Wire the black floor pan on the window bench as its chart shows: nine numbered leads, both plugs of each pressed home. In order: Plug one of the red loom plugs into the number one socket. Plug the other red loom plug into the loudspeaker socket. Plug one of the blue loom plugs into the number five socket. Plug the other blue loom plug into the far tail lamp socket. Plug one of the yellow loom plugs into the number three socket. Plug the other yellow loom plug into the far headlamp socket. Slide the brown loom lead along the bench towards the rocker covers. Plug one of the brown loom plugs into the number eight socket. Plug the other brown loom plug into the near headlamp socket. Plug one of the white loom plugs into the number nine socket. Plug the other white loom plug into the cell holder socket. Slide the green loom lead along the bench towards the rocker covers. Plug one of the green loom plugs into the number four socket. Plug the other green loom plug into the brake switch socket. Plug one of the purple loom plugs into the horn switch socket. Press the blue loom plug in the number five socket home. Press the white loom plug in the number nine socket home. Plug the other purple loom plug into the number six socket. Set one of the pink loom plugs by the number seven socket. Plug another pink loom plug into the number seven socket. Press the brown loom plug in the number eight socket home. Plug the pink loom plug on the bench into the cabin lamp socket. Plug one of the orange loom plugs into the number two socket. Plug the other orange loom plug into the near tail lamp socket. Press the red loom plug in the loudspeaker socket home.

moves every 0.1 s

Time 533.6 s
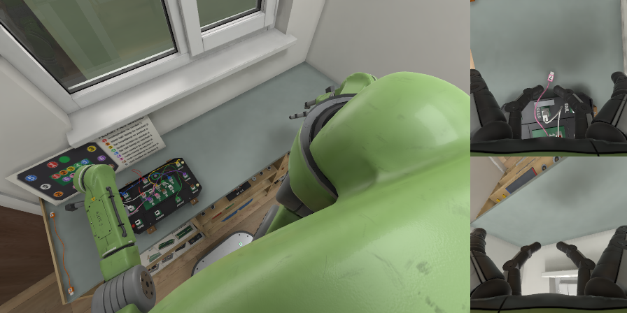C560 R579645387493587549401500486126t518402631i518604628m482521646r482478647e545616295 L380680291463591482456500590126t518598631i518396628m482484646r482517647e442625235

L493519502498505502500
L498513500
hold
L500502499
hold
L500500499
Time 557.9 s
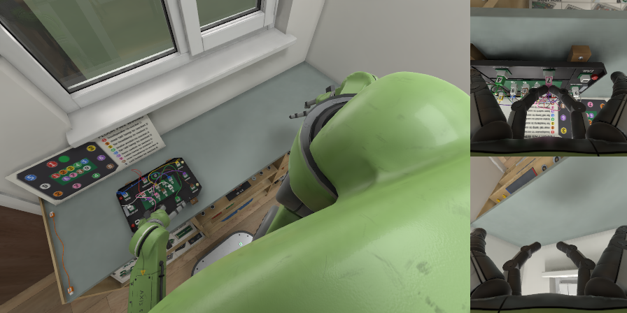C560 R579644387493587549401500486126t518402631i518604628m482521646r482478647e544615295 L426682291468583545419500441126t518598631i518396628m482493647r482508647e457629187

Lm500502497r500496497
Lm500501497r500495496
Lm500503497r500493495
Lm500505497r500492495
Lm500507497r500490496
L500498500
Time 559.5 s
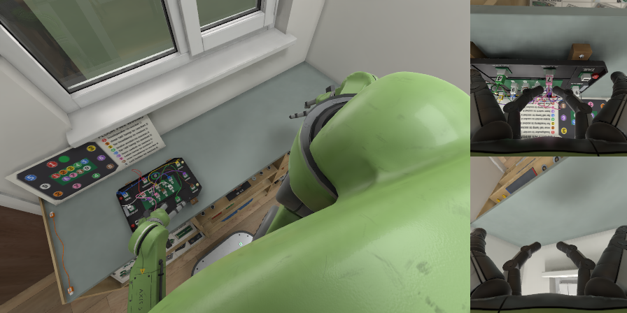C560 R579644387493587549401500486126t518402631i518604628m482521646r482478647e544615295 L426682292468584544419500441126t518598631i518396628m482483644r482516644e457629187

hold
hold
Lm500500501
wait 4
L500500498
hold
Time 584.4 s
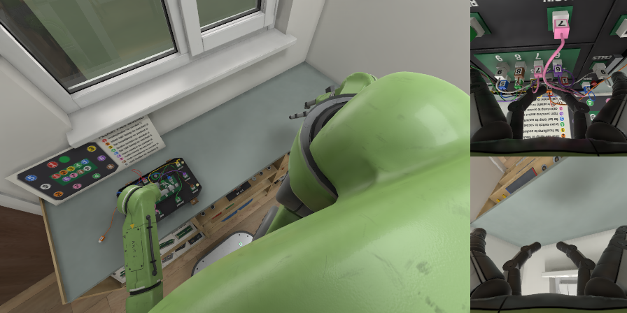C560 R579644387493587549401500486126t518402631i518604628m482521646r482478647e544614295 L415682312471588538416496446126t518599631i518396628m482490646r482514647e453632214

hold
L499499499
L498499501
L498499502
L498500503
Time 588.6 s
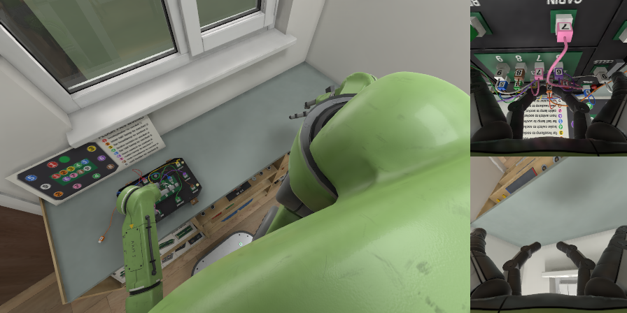C560 R579644387493587549401500486126t518402631i518604628m482521646r482478647e544614295 L415684312473588538417499444126t518599631i518396628m482490645r482514647e453632214

L500503499
hold
L500502499
hold
hold
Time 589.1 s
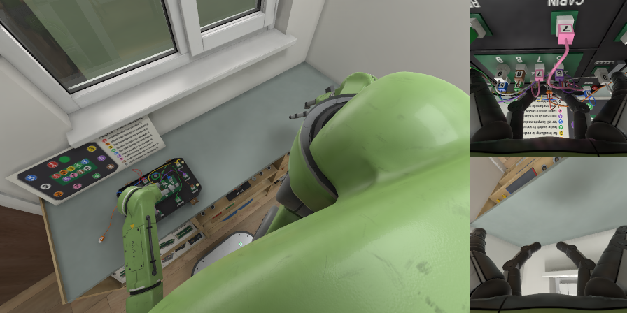C560 R579644387493587549401500486126t518402631i518604628m482521646r482478647e544614295 L415684312473588539417499444126t518599631i518396628m482490645r482514646e453633214

L500501499500500500500
L500500499
hold
L500500499500500500500
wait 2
Lm500494500r500506500
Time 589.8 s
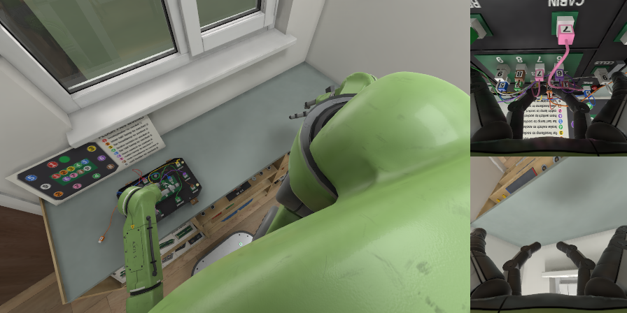C560 R579644387493587549401500486126t518402631i518604628m482521646r482478647e544614295 L415684312473588539417499444126t518599631i518396628m482490645r482514646e453633213

Lm500491500r500509500
Lm500492499r500510500
Lm500492500r500506500
Lm500493501r500504501
Lm500495503r500502502
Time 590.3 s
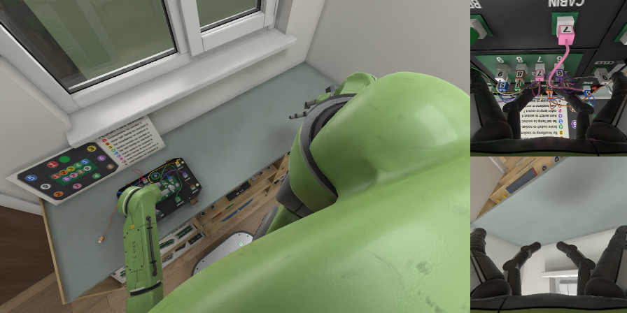C560 R579644387493587549401500486126t518402631i518604628m482521646r482478647e544614295 L415684312473588539417499444126t518599631i518396628m482484644r482519646e453633213

Lm500501503r500498502
Lm500506502r500495502
Lm500508501r500494501
Lm500507501r500494501
Lm500502500r500498499
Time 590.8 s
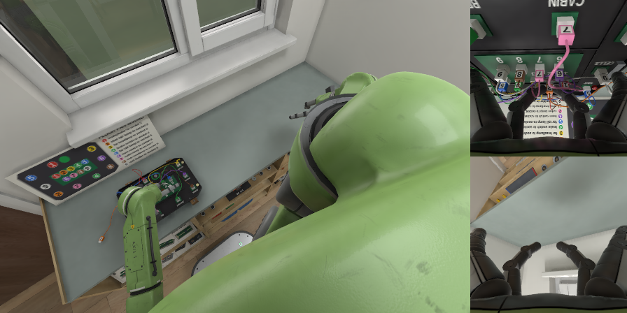C560 R579644387493587549401500486126t518402631i518604628m482521646r482478647e544614295 L415684312473588539417499444126t518599631i518396628m482490647r482515648e453633213

Lm500498499r500500498
Lm500493498r500506498
L499498500m500492498r500508498
L499495500m500492498r500508498
L499494501501498500500m500493499r500506499
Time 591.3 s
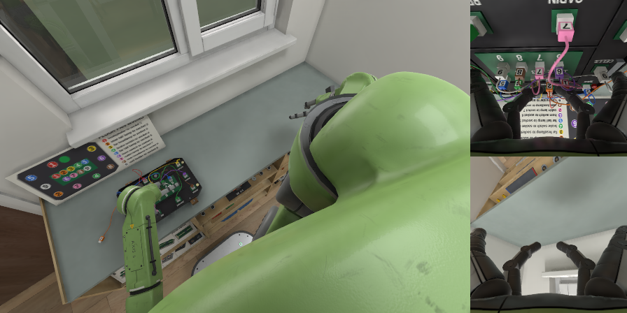C560 R579644387493587549401500486126t518402631i518604628m482521646r482478647e544614295 L415683312473588539417499444126t518599631i518396628m482482644r482521645e453632214

L499494501501496500500m500499501r500500501
L499496501501496500500m500504502r500496501
Lm500506502r500495501
hold
Lm500503501
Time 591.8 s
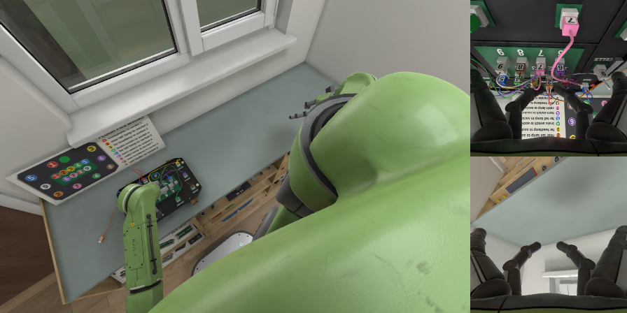C560 R579644387493587549401500486126t518402631i518604628m482521646r482478647e544614295 L415682313471588538420499441126t518599631i518396628m482486646r482518646e453632214

Lm500503501r500496501
L500499499m500508500r500490500
Lr500490499
Lm500506499r500491499
Lm500505498r500492498
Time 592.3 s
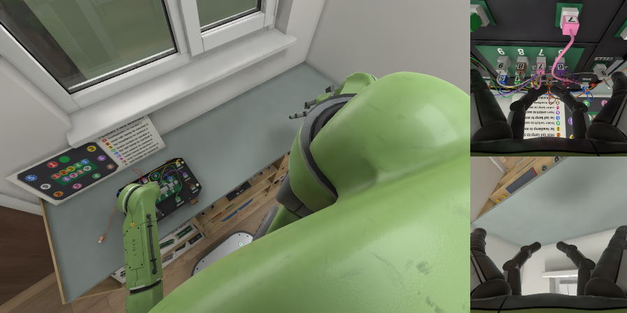C560 R579644387493587549401500486126t518402631i518604628m482521646r482478647e544614295 L415681313471588538420499441126t518599631i518396628m482491647r482510646e453632214

Lm500506497r500489497
Lm500508496r500487496
Lm500510495r500487495
Lm500513494
Lm500516492r500488493
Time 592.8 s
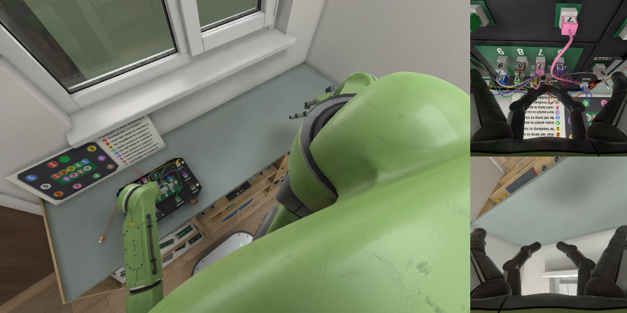C560 R579644387493587549401500486126t518402631i518604628m482521646r482478647e544614295 L415681313471588538420499440126t518599631i518396628m482491647r482506646e453632214

hold
hold
hold
L499500499
L498500498
L497500498
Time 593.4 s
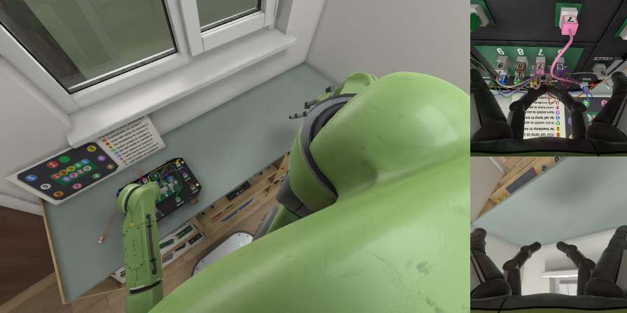C560 R579644387493587549401500486126t518402631i518604628m482521646r482478647e544614295 L415681313471588538420499441126t518599631i518396628m482491646r482507646e453632214

Lm500503499r500499500
Lm500505499
Lm500507498r500498499
Lm500509497r500497499
Lm500510496r500495498
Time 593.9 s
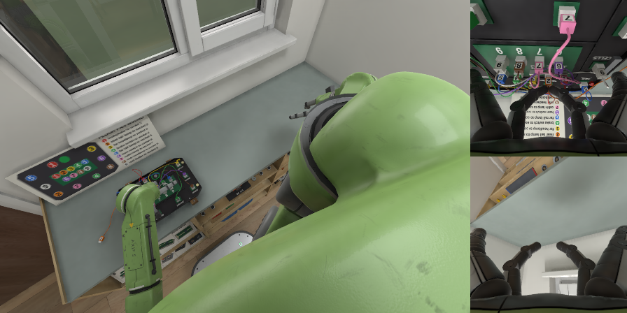C560 R579644387493587549401500486126t518402631i518604628m482521646r482478647e544614295 L414681313471588539420500441126t518599631i518396628m482493646r482508646e453632214

Lm500511495r500493497
Lm500511495r500491496
hold
hold
L500501500
L500502500
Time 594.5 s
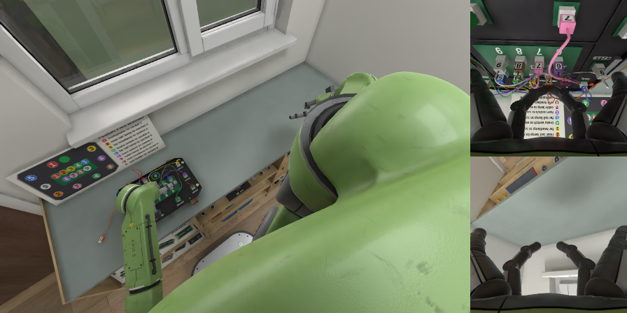C560 R579644387493587549401500486126t518402631i518604628m482521646r482478647e544614295 L414681313471588538420499441126t518599631i518396628m482493646r482508646e453632214

L500504500m500501499r500497499
L500505499500500500500r500495498
Lm500502498r500493497
Lm500503498r500492497
L500503499m500505498r500491496
